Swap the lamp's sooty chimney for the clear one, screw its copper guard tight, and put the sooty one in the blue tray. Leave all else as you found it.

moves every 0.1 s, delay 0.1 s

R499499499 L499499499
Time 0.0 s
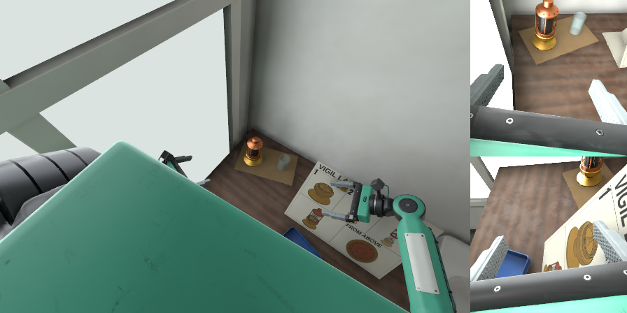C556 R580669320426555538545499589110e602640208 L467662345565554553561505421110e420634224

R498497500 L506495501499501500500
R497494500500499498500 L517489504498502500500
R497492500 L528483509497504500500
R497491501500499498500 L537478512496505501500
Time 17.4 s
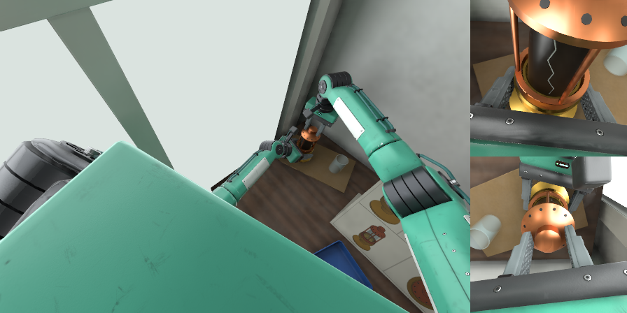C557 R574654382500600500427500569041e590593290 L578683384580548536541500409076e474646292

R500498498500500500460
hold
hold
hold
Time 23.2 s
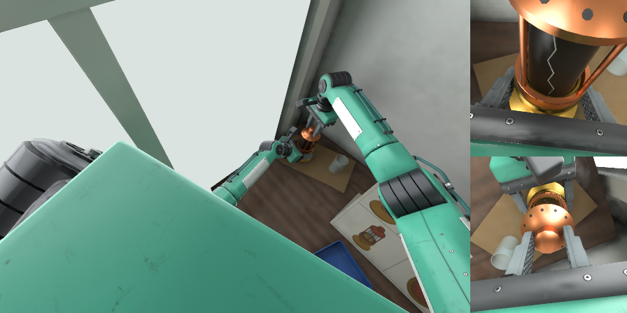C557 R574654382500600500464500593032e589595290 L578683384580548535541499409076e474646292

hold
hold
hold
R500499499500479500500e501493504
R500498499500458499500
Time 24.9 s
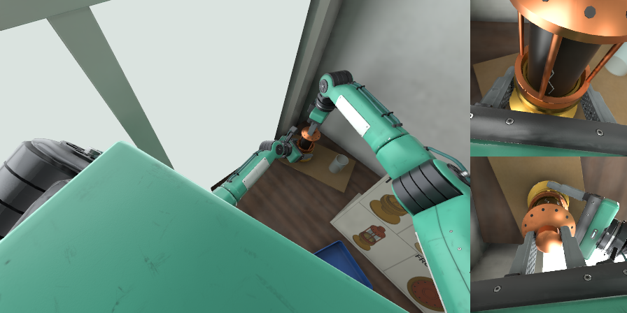C557 R574654382500600499446499416031e593588291 L578683384580548536541500409076e474646292

R499498499501451500500
R499498499501451500500
R499498499501451500500
R499498499501451500500
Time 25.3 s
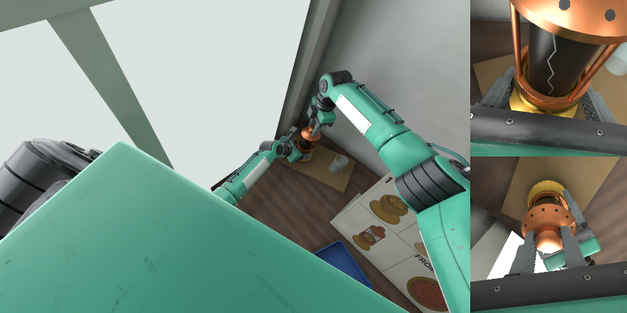C557 R574654382500600499519499402031e594586291 L578683384580549536541500409076e474646292

R499498499501451500500e500494503
R499498499501451500500
R499498499501451500500
R499497499501454500500
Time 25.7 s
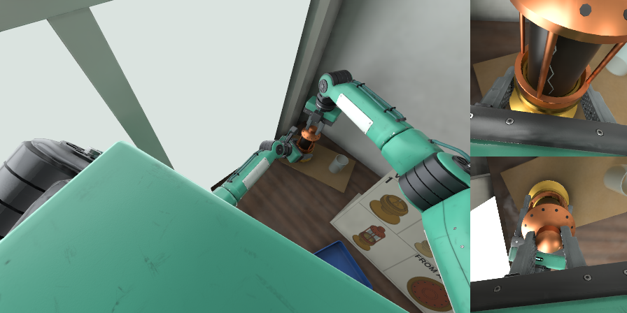C557 R574654382500600499581499441031e594584292 L578683384580549536541500409076e474646292

R499496499500471500500
R500495498
R500496498
hold
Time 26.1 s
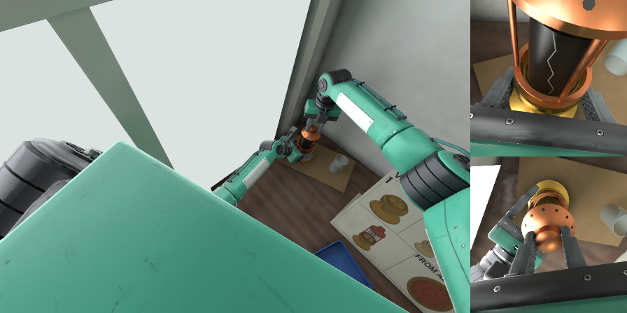C557 R574653382501600499598499482031e595583292 L578683383580549536541500409076e474646292

hold
R500488499
R500478499
R500470499
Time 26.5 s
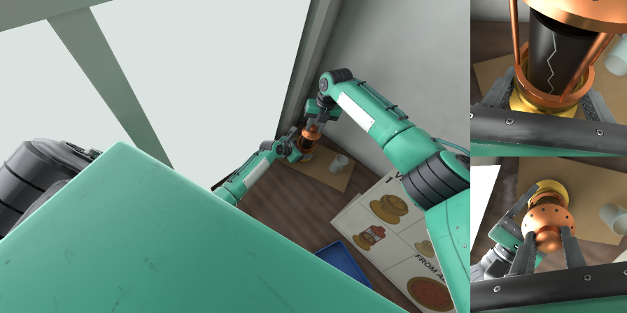C557 R574651382500600499598499482031e596583292 L578683383580549536541500409076e474646292

R499467498e506483502 L500498499501500500523
R500465498
R500464498 L500499499500500500500
R499460499
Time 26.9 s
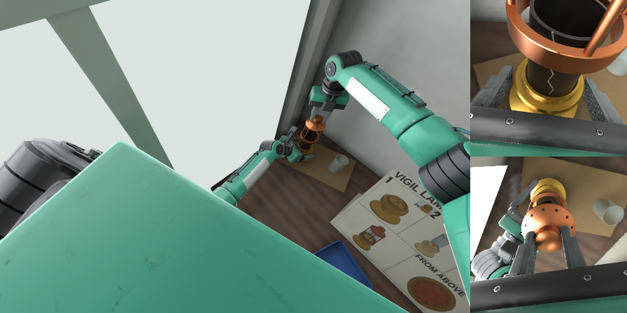C557 R574635382501600500598499482031e600574292 L578683384580549536541500409099e474646292

R499456499
R500452498
R500449498
R500449499e499471504
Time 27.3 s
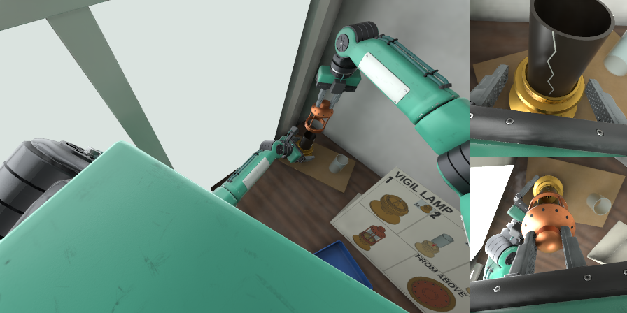C557 R574618382501600500598499482031e602567293 L578683383580549536541500409099e474646292

R500451497 L500497499
R508455490 L500489499499500502500e502498504
R517463482 L501481499499500504500
R527479473 L503475500498500505500
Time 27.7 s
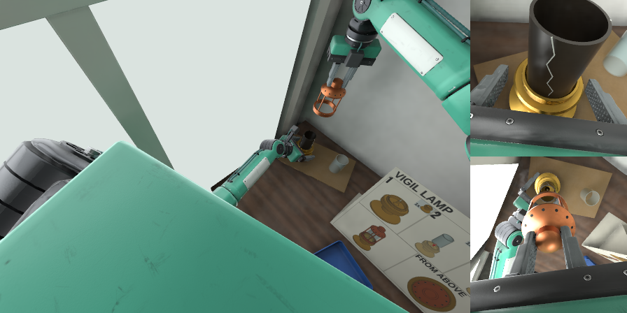C557 R577595379501600500598499482031e608555291 L578680383579551535541500409099e475646292

R534493467500500501500 L504472500497500506500
R538499465500501501500 L504474500498500505500
R537500465 L502480499498500504500
R536499465e533501468 L500488499
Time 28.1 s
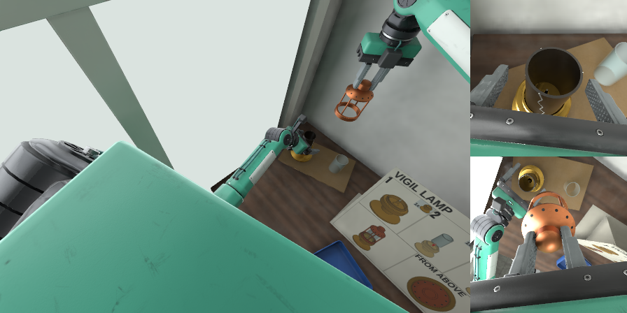C557 R592592366500600500598500481031e624558278 L579670384574558534541500409099e480645292

R535499465e533492464 L499495499500500501500
R535499465500501500500e530490465
R534499466
R530498470
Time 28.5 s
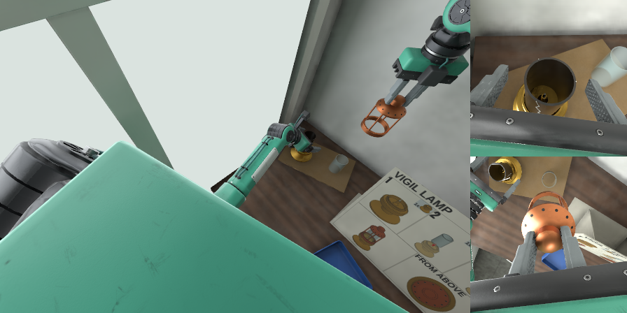C557 R606592353500600500598500480031e635555266 L579668384573559533541500409099e480644292

R523499477
R512499487
R502499496
hold
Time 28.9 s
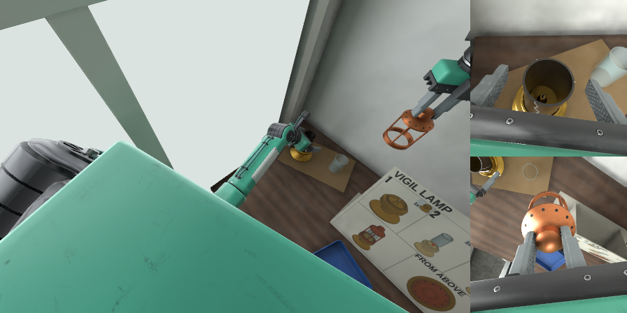C556 R616592343500600500598500480031e642556255 L579668384573559534541500409099e480644293

hold
hold
hold
L499499500500501500470
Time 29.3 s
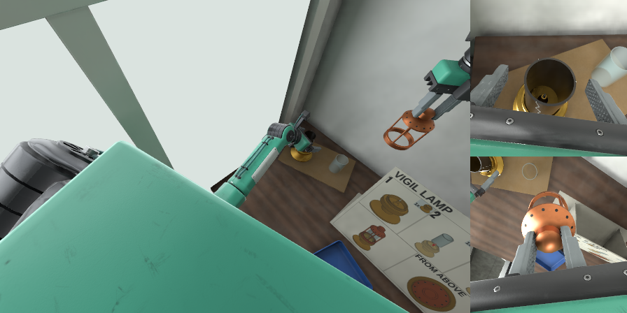C557 R616592343500600500598500480031e642556255 L579668384573559534541500409099e480644293

L499499501500501500460
L498499501500500500460
L498499500500500500480
hold
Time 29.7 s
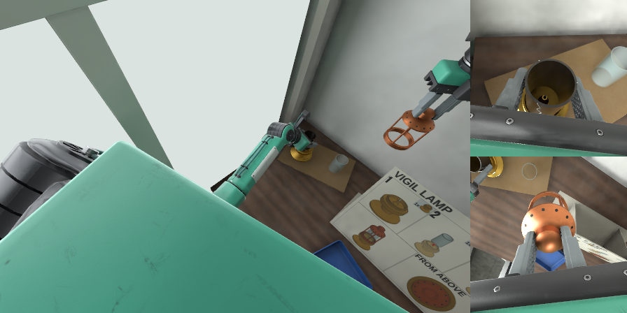C557 R616592343500600500598500480031e642556255 L579668385573560533541500409049e480644293

L499498499
L499493499
L499487499
L499484500e501498505
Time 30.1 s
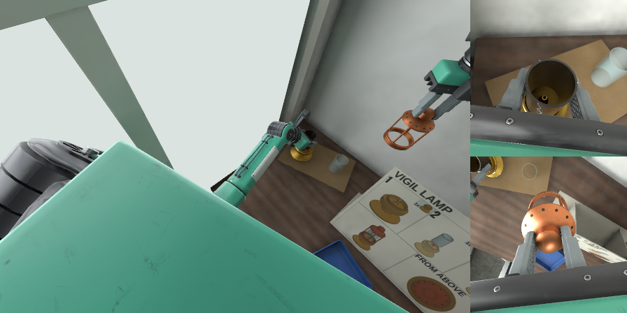C557 R616592343500600500598500480031e642556255 L579666384573560533541500409049e480644293

L500482498e501498505
L500478490500502499500
L501476478500504499500
L502484464500506500500
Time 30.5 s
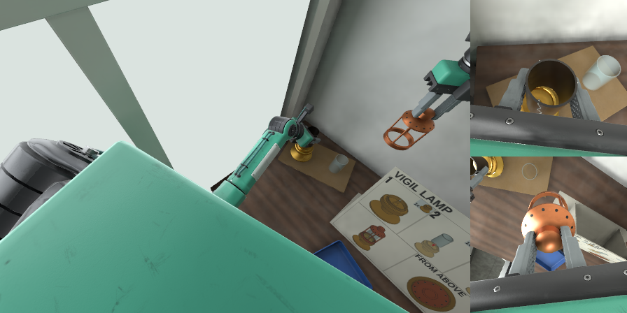C557 R616592343500600500598500480031e642556255 L579658381574559532539500408049e480644293

L503494453500509500500e490506482
L504500448500510500500e483507485
L503501448499510500500e484507484
L503501448499510499500e488506481
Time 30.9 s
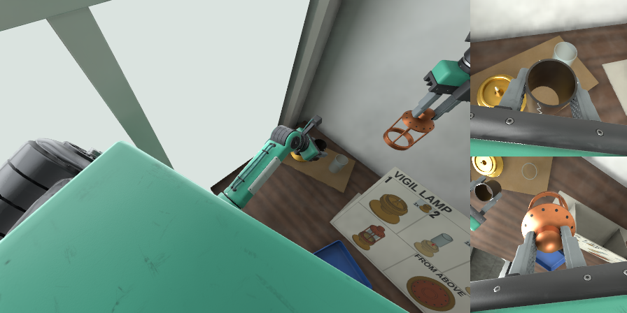C556 R617592343500600500598500480031e642556255 L581656358578560521525500403049e474648283

L503500448500510499500e490504480
L503500447500510500500e490503480
L503500447500510500500e487503488
L503500447500510500500e486503490
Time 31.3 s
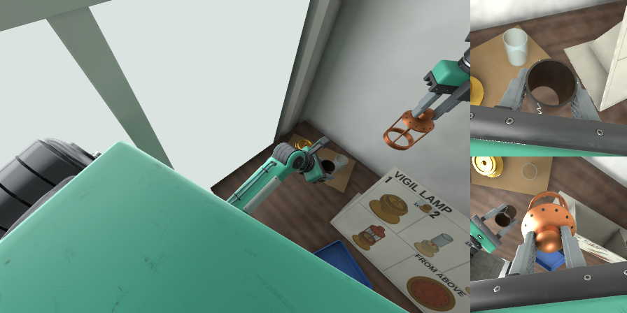C556 R617593343500600500598500480031e642556255 L583656338580559510513500401049e470649275

L503500448499510500500e489502487
L502501448499510499500e492501485
L502502448500510499500e492501484
L502503448500510500500e493500485
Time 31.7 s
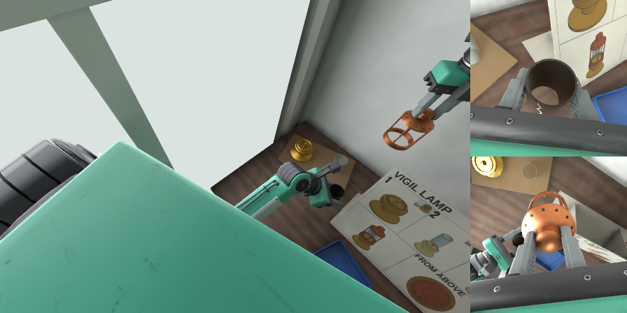C556 R617593343500600500598500480031e642556256 L585657312581559497496500400049e464651266

L502505449500510500500e494500485
L502508449500509500500e494500486
L502510450499509500500
L501513450499510500500
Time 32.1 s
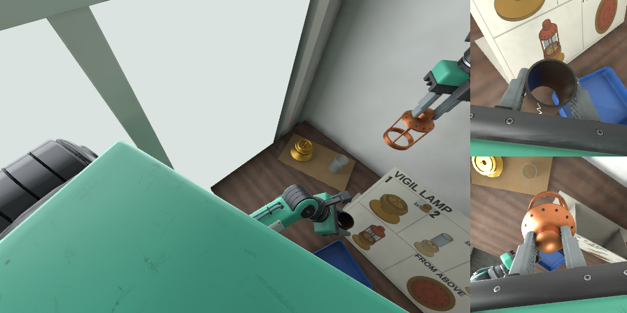C556 R617592343500600500598500480031e642556256 L586660293579560487483500401049e461650261

L501515451500510500500
L501517453500509500500
L501518455500508499500e495499492
L500516463500506499500e496499496
